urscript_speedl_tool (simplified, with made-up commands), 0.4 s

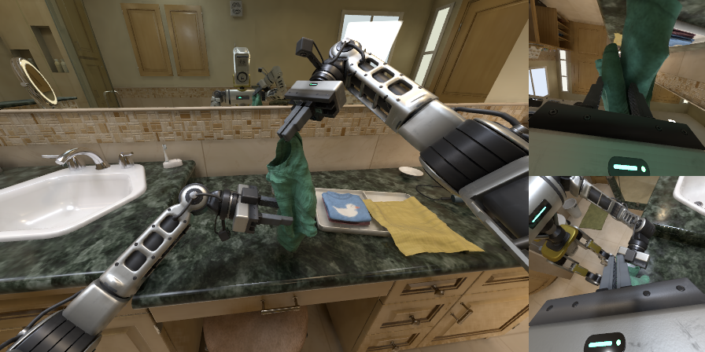R 43 95 358, -61 61 -50, -63 0 78, 3. L 50 286 348, 97 24 9, -6 -11 99, 43. Base. Head -4 28. Camera 462, 0 47 88, 100 0 0

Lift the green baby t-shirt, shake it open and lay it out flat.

right: speedl(in_tool([0.000, 0.000, 0.000, 0.00, 0.00, 0.00]), a=5)
right: rq_move(251)
left: speedl(in_tool([0.000, 0.000, 0.000, 0.00, 0.00, 0.00]), a=5)
left: rq_move(156)
set_base([0.000, 0.000, 0.000])
set_head([0.00, 0.00])
